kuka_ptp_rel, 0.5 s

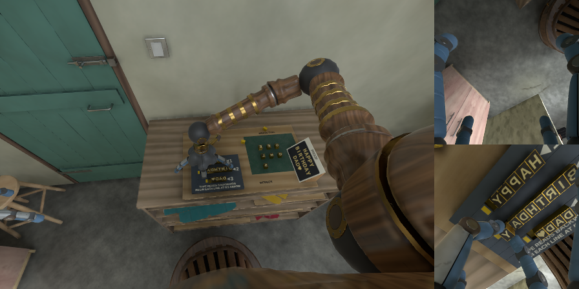R joints 32 83 -120 117 69 -67 -79, 508 -70 59, 0 0 -100, -98 18 0, 18, tips 0 -18 179, 132 0 168, 0 19 179, -132 0 168. L joints -72 -66 102 133 79 -115 110, 365 555 300, 0 0 -100, 0 -100 0, 195, tips 0 110 179, 110 0 179, 0 -110 179, -110 0 179. Torso joints 414. Base. Head -16 55. Camera 104 -17 848, 55 -16 -82, -28 -96 0

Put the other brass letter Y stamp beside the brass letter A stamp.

R: PTP_REL {A1 0.32, A2 -0.60, A3 -0.90, A4 -0.19, A5 -1.35, A6 0.58, A7 -0.21}
R: GRIP(3.1)
